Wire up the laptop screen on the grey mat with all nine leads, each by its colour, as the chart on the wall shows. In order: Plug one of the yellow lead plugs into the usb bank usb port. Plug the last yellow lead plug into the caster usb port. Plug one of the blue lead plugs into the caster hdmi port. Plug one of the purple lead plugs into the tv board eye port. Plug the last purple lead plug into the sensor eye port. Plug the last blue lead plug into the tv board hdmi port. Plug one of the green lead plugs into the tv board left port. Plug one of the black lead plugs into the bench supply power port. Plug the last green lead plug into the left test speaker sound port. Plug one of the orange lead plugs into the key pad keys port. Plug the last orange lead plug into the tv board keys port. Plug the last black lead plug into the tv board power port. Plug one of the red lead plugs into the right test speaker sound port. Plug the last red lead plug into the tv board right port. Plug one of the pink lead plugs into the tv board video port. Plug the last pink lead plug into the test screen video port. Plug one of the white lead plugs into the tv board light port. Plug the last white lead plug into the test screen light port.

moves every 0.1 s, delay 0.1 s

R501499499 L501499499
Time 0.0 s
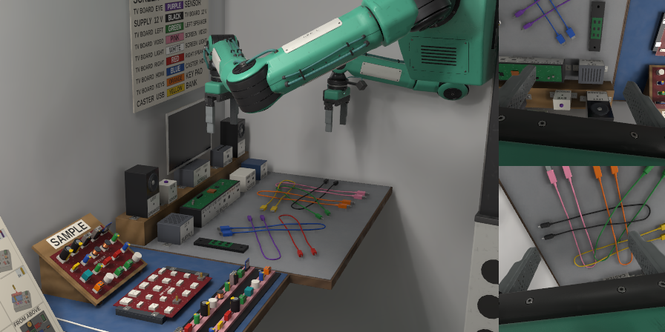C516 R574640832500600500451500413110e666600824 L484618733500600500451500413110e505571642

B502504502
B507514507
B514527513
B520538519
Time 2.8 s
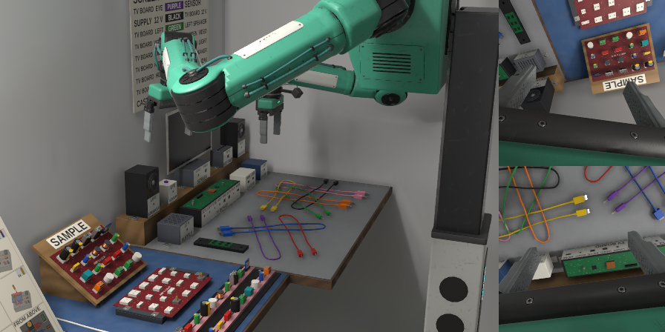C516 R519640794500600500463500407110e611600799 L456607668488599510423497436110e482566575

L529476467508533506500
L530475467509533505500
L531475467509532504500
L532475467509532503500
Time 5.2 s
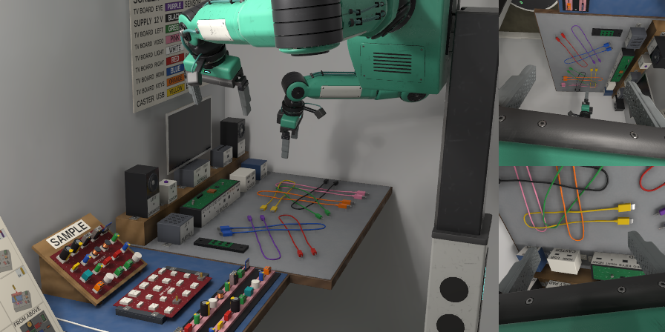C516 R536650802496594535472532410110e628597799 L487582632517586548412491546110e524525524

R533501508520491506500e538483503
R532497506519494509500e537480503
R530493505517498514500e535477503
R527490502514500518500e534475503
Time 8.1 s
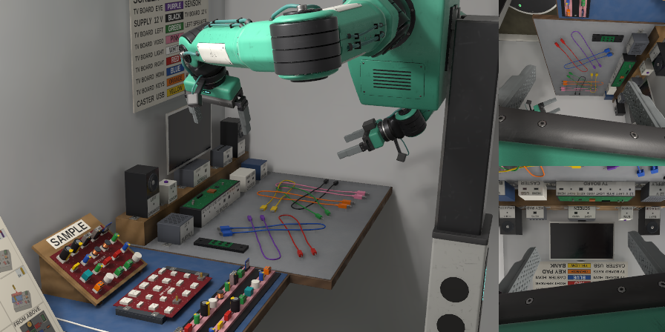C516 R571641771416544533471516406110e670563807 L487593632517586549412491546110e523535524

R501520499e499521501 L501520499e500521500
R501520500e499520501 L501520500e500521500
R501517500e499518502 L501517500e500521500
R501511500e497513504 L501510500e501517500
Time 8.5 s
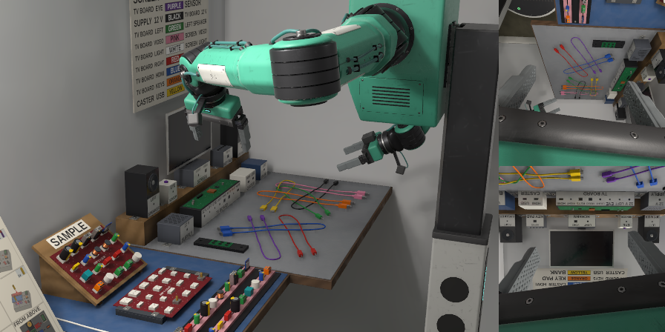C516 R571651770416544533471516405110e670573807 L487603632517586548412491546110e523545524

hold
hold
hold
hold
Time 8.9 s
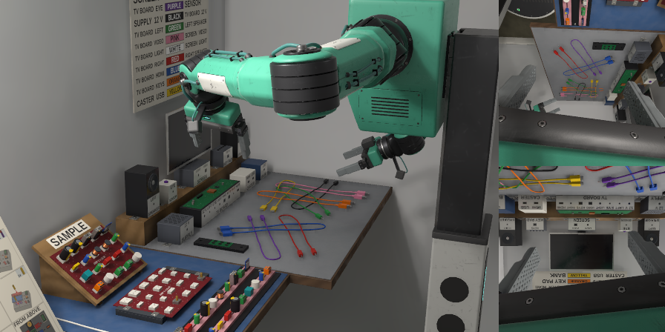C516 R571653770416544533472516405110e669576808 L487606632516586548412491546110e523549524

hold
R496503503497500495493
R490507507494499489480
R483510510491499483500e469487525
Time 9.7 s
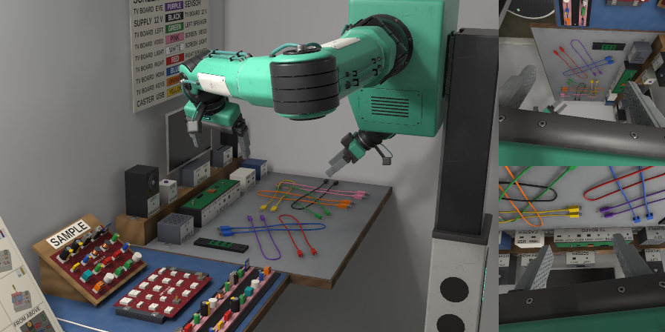C516 R561659776434572520479507402075e654570819 L487606632517586548412491546110e523549524

R477511514494486485500
R473511517496479489493
R471510518498475493500
R471509516499474498500 L501500500
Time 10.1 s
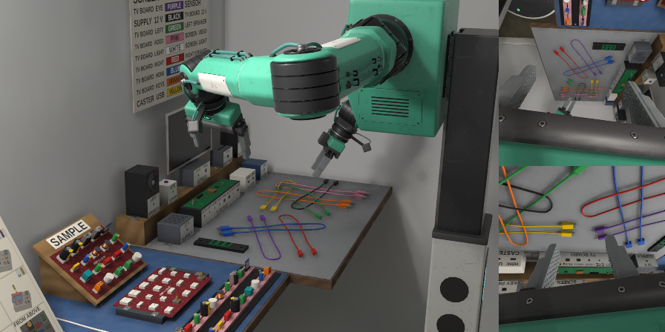C516 R551665783450587500502501400057e646568823 L488606632516586548412491546110e524549524

R473508515499473500493
R475507515500473501500
R475507515500473501493
R474509516500472501500
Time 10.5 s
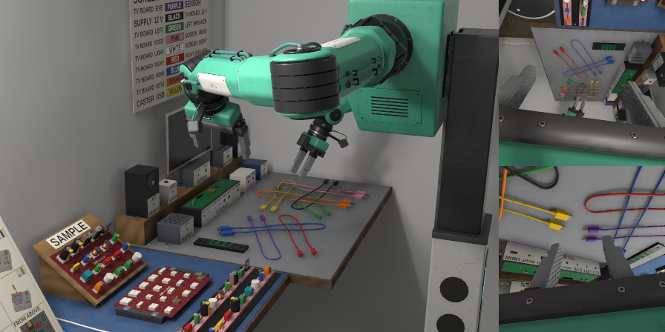C516 R538669790456588480541500409050e639573825 L487606632516586548412491546110e524549524

R472509516499471501493
R471509517499469501500
R472510517500469501496
R475518513500472501500
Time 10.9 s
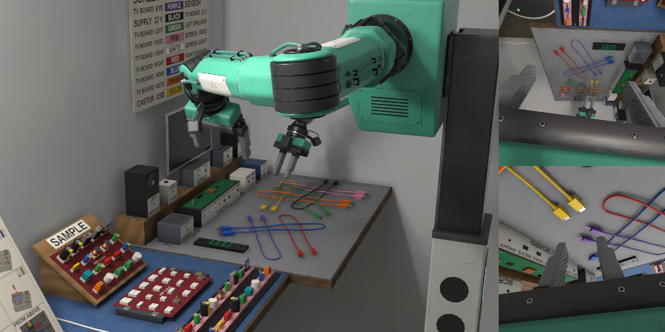C516 R526673798468587462576500435036e628586823 L487606632516586548412491546110e524549524

R479527507500478500500e458531488
R487528499500487500500
R495522496
R500513496
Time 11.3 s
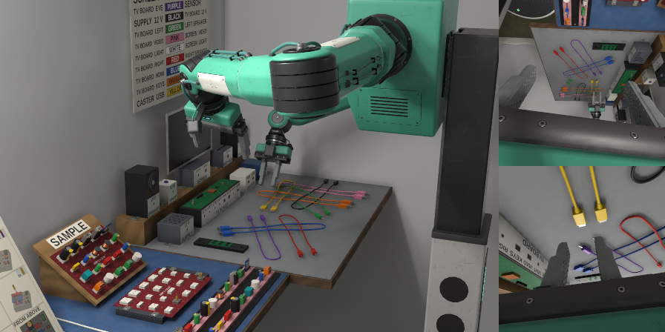C516 R516683801482586453593499463032e612599819 L487606632517586548412491546110e524549524

R502504499
hold
hold
hold
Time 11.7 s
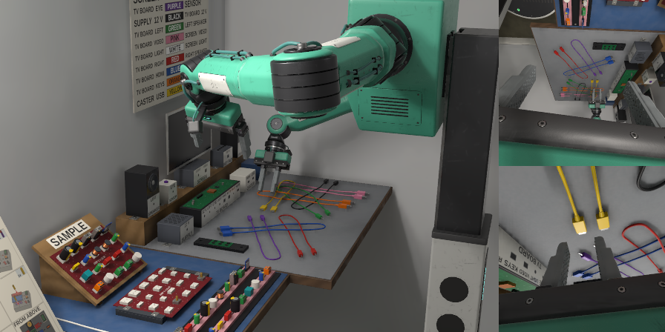C516 R516687800481586453593500463032e611601818 L488606632516586548412491546110e524548524

hold
R501499499
R501498499
hold
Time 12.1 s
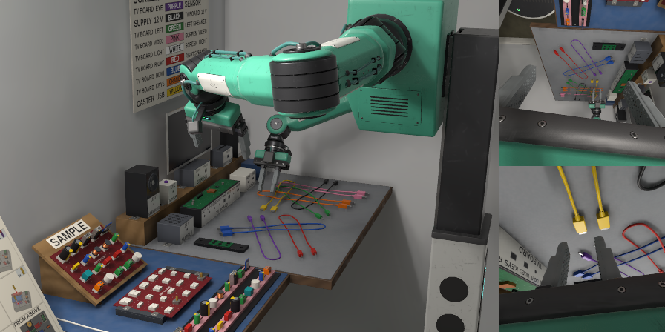C516 R516687800481586453593500463032e611601818 L487606632517586548412491546110e524549524

hold
hold
R499507498500499500496
R498514496500498500494
R497518494500498500500
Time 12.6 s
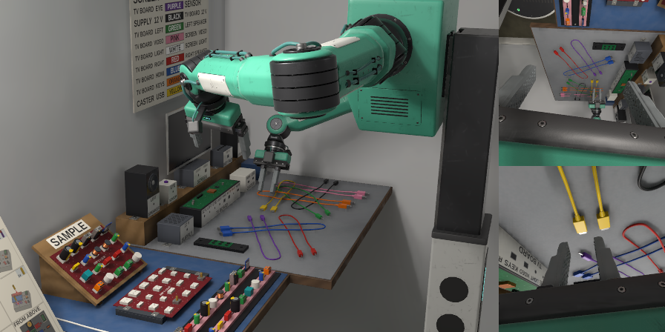C516 R516688800482586453593500463028e611602817 L488606632516586548412491546110e524549524

R498518496501498500500
R499516496
R500513497
R501507499
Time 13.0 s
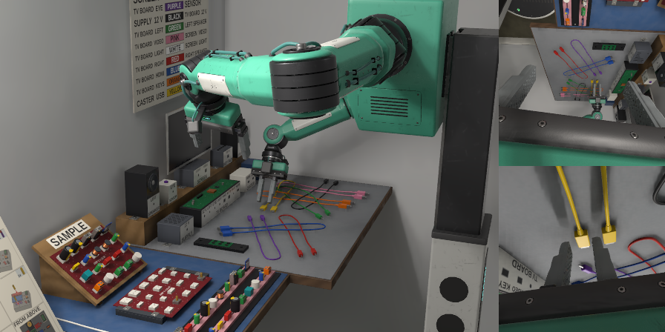C516 R514695798483587453594500466026e607606814 L487606632517586548412491546110e524549524

hold
hold
R500500498
R500500496
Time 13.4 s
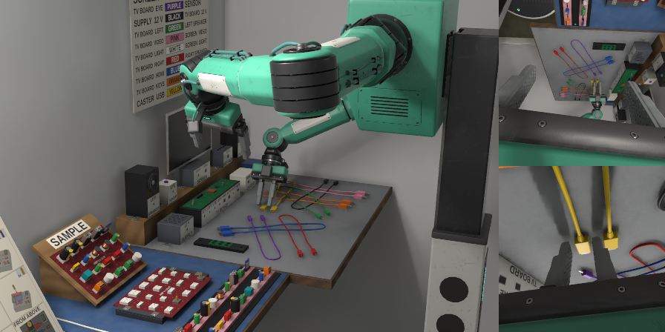C516 R514697798483587453594500466026e606607813 L487606632517586548412491546110e524549524

R500500497
R500500499500500500474
hold
R501499500
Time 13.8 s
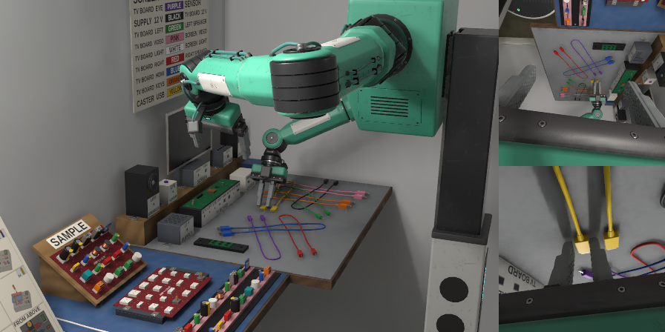C516 R514698797483587453594500466016e606608813 L487606632517586548412491546110e524549524

hold
R501497500
R501488501500502501500
R501476503500505501500
R502464510499514500500
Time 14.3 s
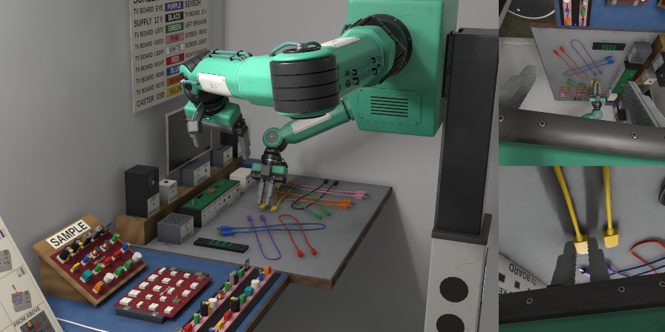C516 R514696797482587454594500465016e607607814 L487606632517586548412491546110e524549524

R503456520499524500500e527470518
R506461531499530501500
R509471540499531501500
R511484548499531501500
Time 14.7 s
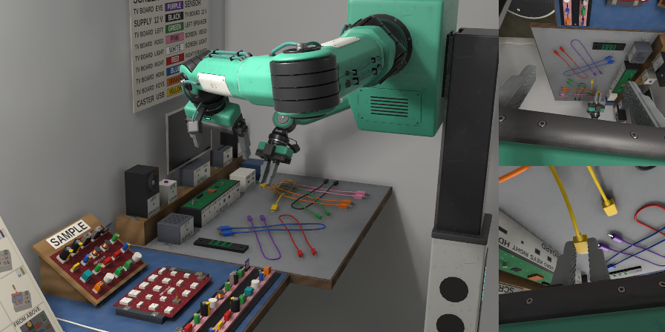C516 R515679805468586461578500437016e619595821 L488606632517586548412491546110e524549524

R512493554499530501500
R514498556500529501500
R514499557500529501500
R515499557500529501500
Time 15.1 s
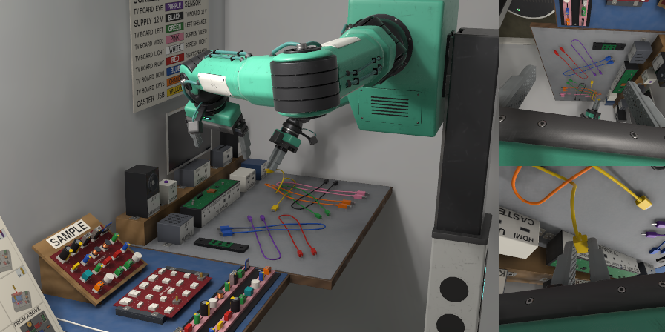C516 R521675828453585478541500409016e628586823 L487606632517586548412491546110e524549524

R516498557501529501500
R516498557501529501500e504489503
R515499557501529501500e499493503
R513503553500527500500
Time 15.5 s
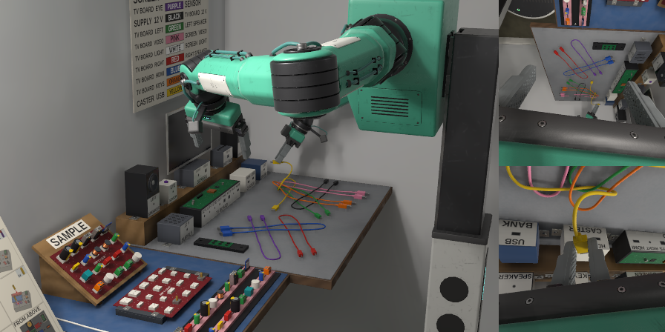C516 R527675853447585501498500400016e632581824 L488606632516586548412491546110e524549524

R509510548500524500500
R499520533501516500500
R491529519501508500500
R488529508
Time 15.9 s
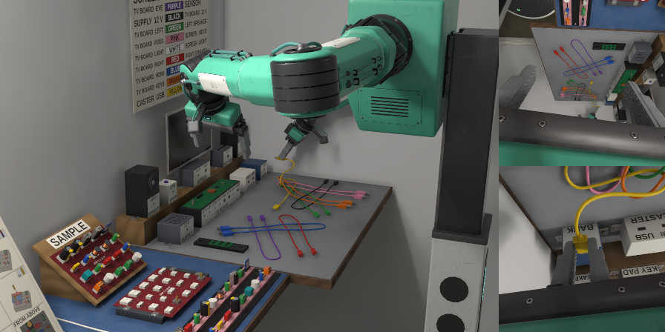C516 R531680874450585519465500406016e628586824 L488606632516586548412491546110e524549524

R490522503
R495512500
hold
hold
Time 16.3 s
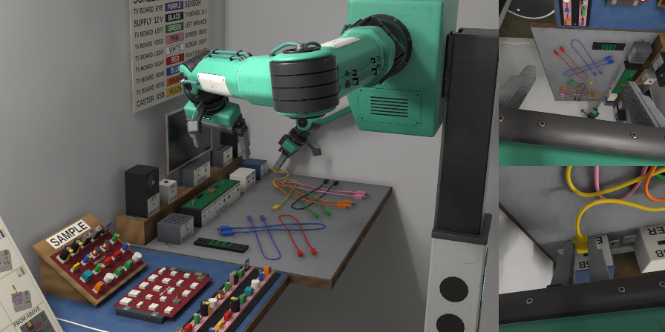C516 R526690877451585520462500407016e620596820 L487606632517586548412491546110e524549524

hold
R500499499
hold
hold
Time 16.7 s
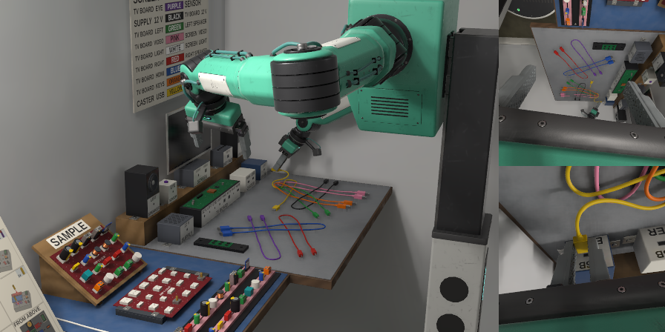C516 R526690876450585520463500407016e620596820 L488606632516586548412491546110e524549524

R500498500
hold
R500499499
hold
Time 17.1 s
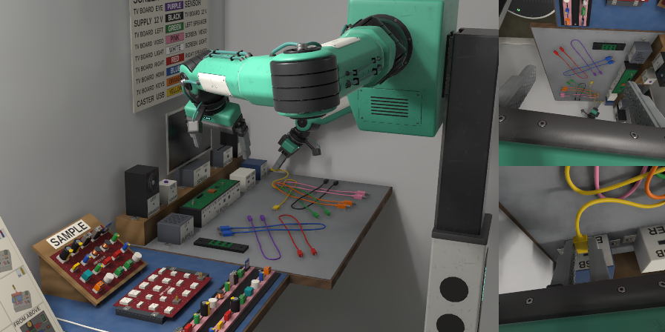C516 R526690877450585520463500407016e620596820 L488606632517586548412491546110e524549524

hold
R501501497
R502504494
R502503494
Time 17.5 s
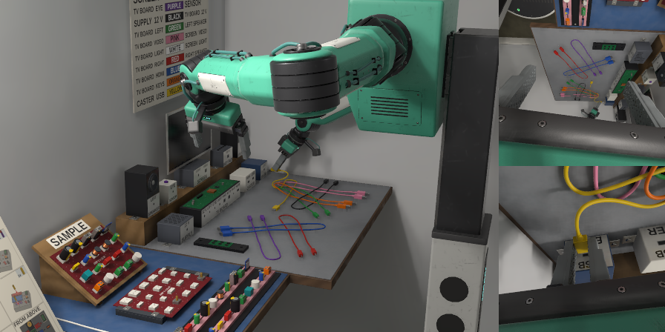C516 R526690876450585520463500407016e620596820 L487606632517586548412491546110e524549524

R501500497500499500500
hold
hold
R500499500
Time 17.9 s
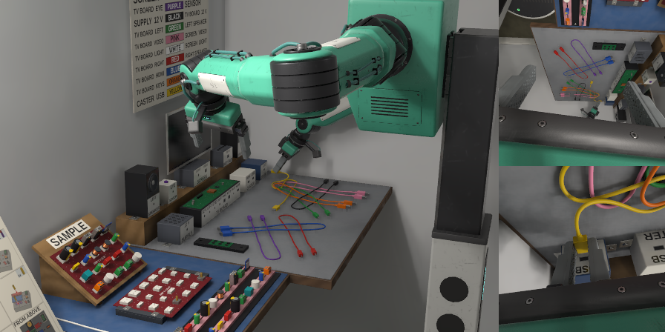C516 R526692875450585519463500407016e620596820 L488606632517586548412491546110e524549524

R499499501
R497498502
R496498503
R496499503
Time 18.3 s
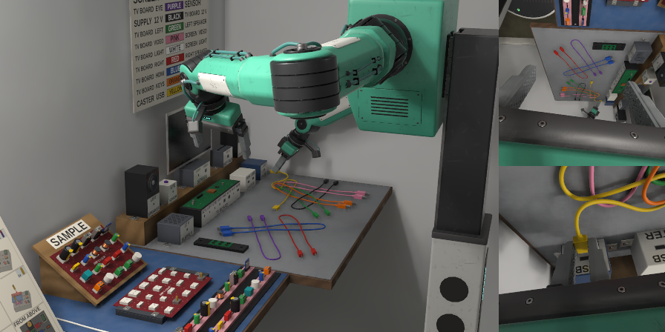C516 R525692875450585519463500407016e619597820 L488606632516586548412491546110e524549524

R496499502500501499500
R496499502
R496499502
R496499501
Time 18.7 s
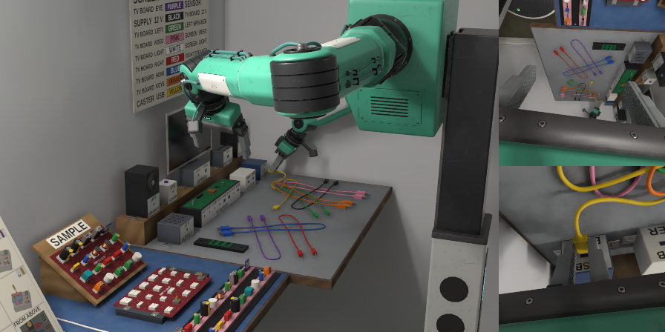C516 R523692877451585520463500407016e616598819 L487606632517586548412491546110e524549524

R496499501
R496499502
R495498502
R494499501
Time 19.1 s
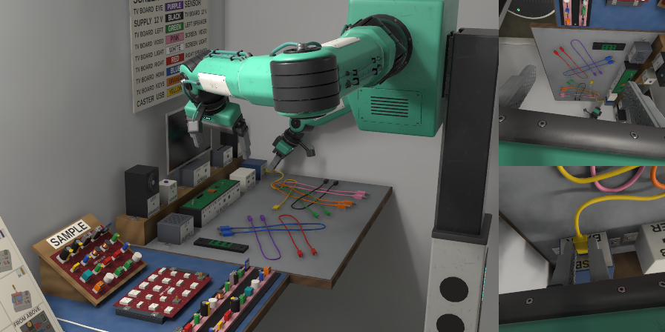C516 R521692878451585520463500407016e614599819 L488606632516586548412491546110e524549524

R493499502501500501500
R492499503501500502500
R491499504501500503500
R489499504
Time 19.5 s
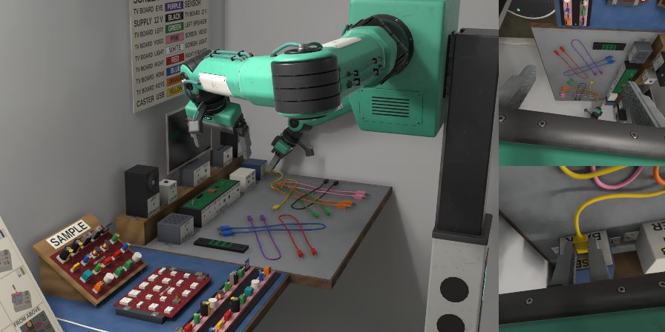C516 R520692878452585519463500407016e612600819 L488606632516586548412491546110e523549524

R488499505
R489499504
hold
hold
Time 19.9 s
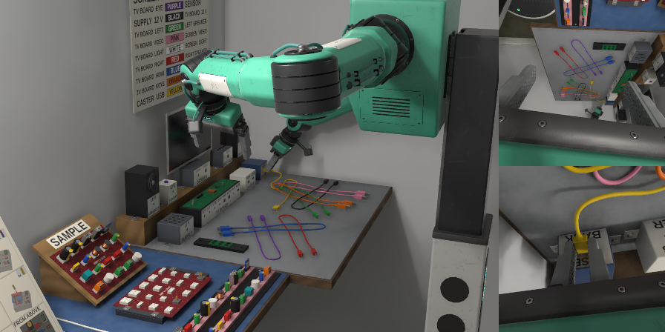C516 R519692878452586519463500407015e610600818 L488606632516586549412491546110e523549524

R496499502501500502500
R500499500500500500510
R501499500500500500507
hold
hold
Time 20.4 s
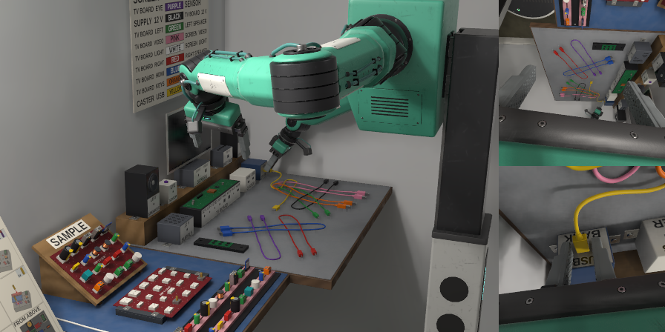C516 R519692879453586518464500407022e610600819 L487606632517586548412491546110e524549524

R503496499
R506488498
R509477495
R514466489500498500500e528470514
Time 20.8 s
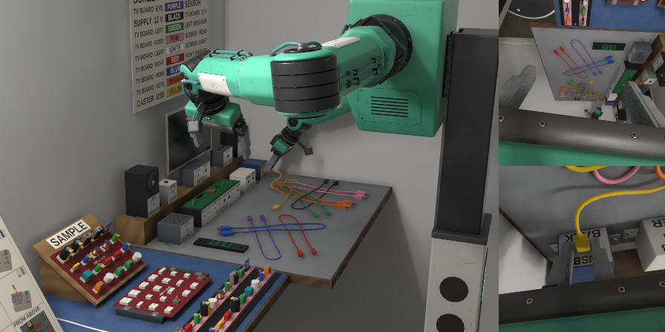C516 R520690878452586519463500407022e613598819 L488606632516586548412491546110e524549524

R516461481500493500503e532463514
R513471466500483500500
R507485451499473499504
R502496444499468499500
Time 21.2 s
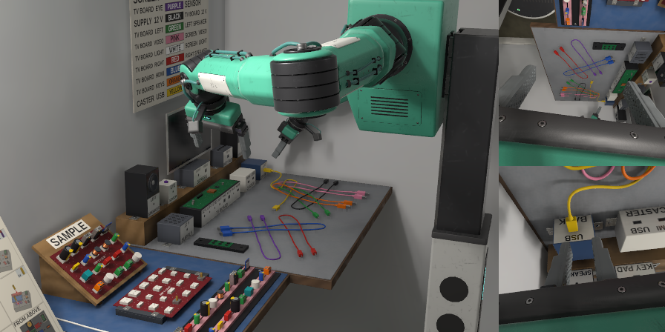C516 R526676870450586514475501403025e626585824 L488606632517586548412491546110e524549524

R500500444499467500500
R500502444499467500500
R501501444500467500503
R502501443500468500500
